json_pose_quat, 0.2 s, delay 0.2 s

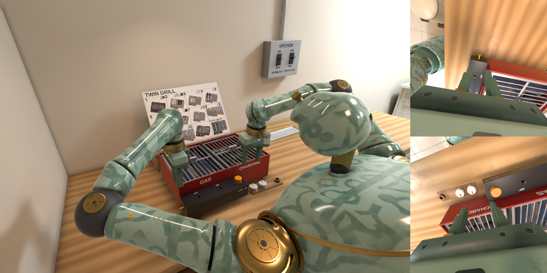R 469 -33 164, 11 1 -99, 8 100 2, 50. L 473 268 178, 0 -2 -100, 100 -1 0, 28. Base. Camera -81 432 606, 81 -40 -43, -46 -89 -4
{"right": {"position": [0.469, -0.033, 0.164], "rotation": [0.055, 0.038, 0.998, 0.006], "gripper": 0.050}, "left": {"position": [0.473, 0.268, 0.178], "rotation": [0.004, 0.712, 0.702, -0.007], "gripper": 0.028}, "base": [0.000, 0.000, 0.000]}

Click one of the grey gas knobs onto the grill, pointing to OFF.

{"right": {"position": [0.458, -0.108, 0.113], "rotation": [0.121, -0.227, 0.966, 0.028]}, "left": {"position": [0.473, 0.268, 0.177], "rotation": [0.004, 0.712, 0.702, -0.006]}}
